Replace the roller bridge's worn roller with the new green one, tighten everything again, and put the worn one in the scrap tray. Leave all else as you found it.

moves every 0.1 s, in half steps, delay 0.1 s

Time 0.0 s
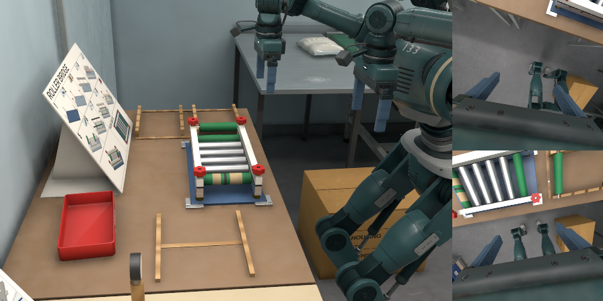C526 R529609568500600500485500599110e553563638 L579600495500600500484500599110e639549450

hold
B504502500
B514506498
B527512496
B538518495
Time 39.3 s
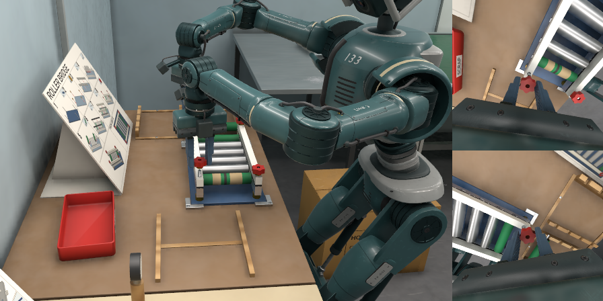C526 R478632575500600500432500573031e518574637 L488631496500600500596500529031e538586441

R450506554500572500500e507498512 L504508440500568500500
R446510558500576500500 L503514436500570500500
R444508558500576500500 L506518439498568500500
R446510558500576500500 L505536454498552500500
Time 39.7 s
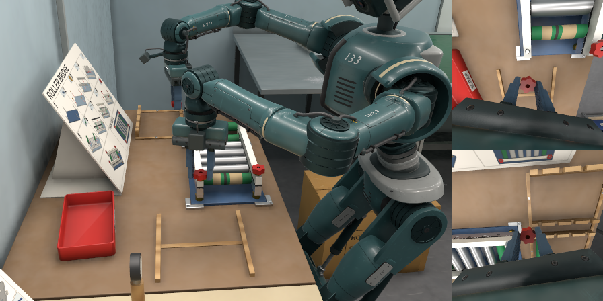C526 R467633586500600500481501598031e519574640 L489633482500600500598500478031e545587434

R448512556500574500500 L502554468500536500500
R455528547502564502500 L501562484500520500500e513518489
R465544537502548502500 L502560496500506500500
R481558519500526500500 L500552500
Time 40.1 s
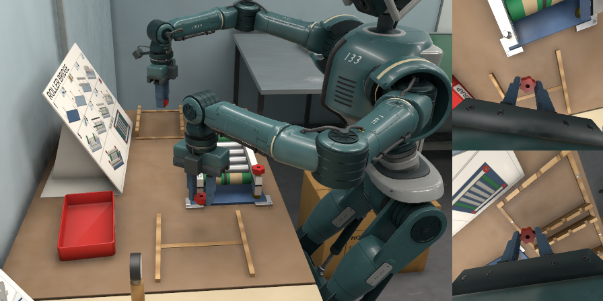C526 R456638598500600500532500595031e518577640 L490644477500600500590500456031e549591430

R494564506 L500548500
R498558500500502502500 L500538500
R500550500500500502500 L500528500
R500542500 L500520500
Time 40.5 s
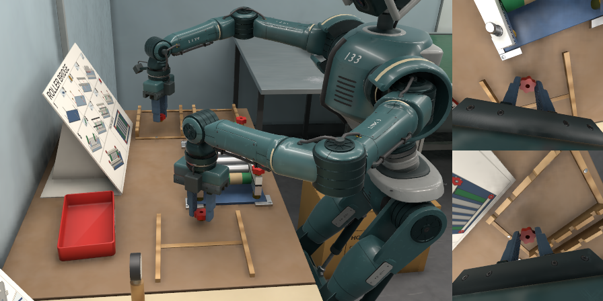C526 R454651599500600500539500592031e517582639 L490654476500600500590500456031e549595430

R500532498 L500514502
R500522500
R500516500 L500502500
hold
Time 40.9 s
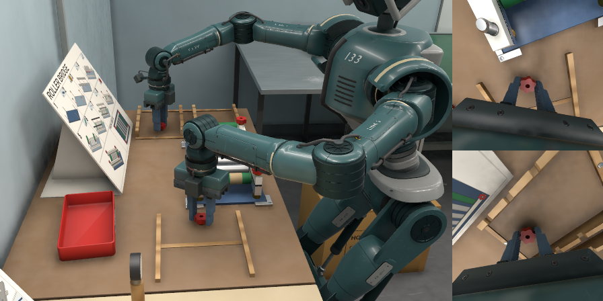C526 R454657599499600500539500592031e516586638 L490656477500600500590500456031e549596431

R500502500
hold
hold
R500502500500500500521 L500502500500500500521
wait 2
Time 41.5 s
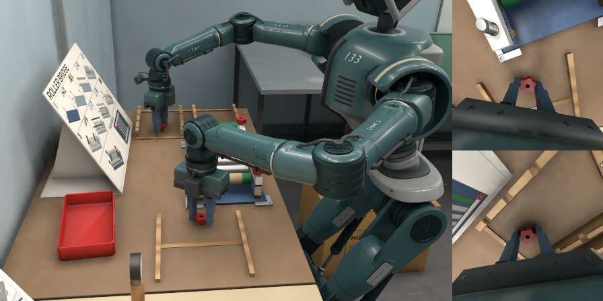C526 R454658599499600500539500592039e516586638 L490656477500600500590500456031e549596431

hold
hold
L500502500
hold
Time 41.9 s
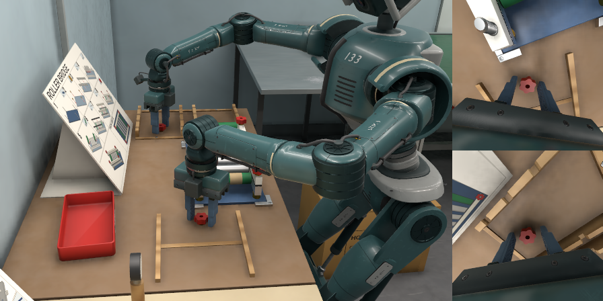C526 R454658599499600500539500592052e516587638 L490657477500600500590500456047e549596431

hold
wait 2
R500480500500518500500 L500484500500520500500
R500458500500540500500 L500466500500542500500
R500436500500558500500e504464502 L500448500500560500500
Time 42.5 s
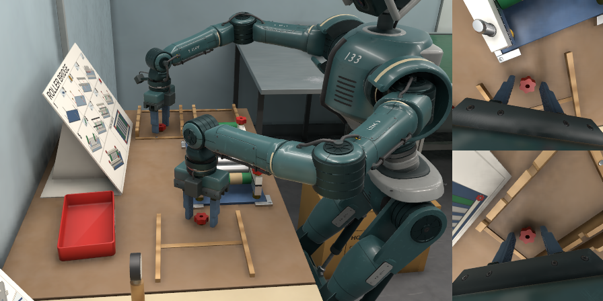C526 R454657599499600500544500590052e516586638 L490655477500600500587500451052e549596430

R502422500500572498500e506454500 L500438500500576500500
R504416498500578498500 L500432500500584500500
R508418497500582498500 L500430500500586500500
R518436493500584498500 L502438502500586500500e498470502
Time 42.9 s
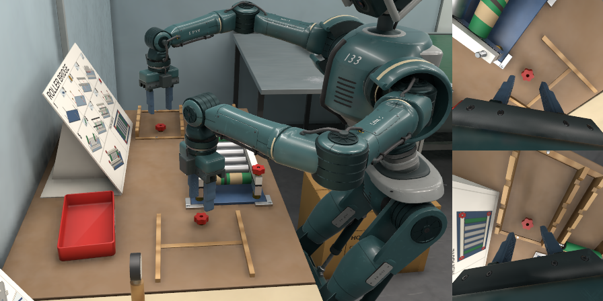C526 R455640599500600500583500556052e518577639 L490642477500600500549500413052e549591430

R531456488500584500500 L506448506500586500500e498474502
R545476483500584500500 L513462511500588500500e498484502
R555490480500584498500 L517474515500588500500e504490498
R560496476500584498500 L521484515500588500500
